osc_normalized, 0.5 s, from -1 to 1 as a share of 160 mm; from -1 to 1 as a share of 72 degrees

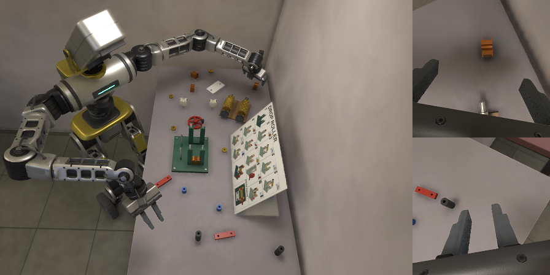R 623 -181 235, 60 -2 -80, -3 -100 0, 29. L 336 726 129, -17 44 -88, 98 14 -12, 110. Base. Camera 938 -341 1166, -38 46 -80, 71 70 6

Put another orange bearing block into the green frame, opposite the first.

[0.000, 0.000, 0.000, 0.000, 0.000, 0.000, 0.48, 0.021, 0.117, 0.059, 0.118, -0.048, 0.147, -1.00, 0.000, 0.000, 0.000]
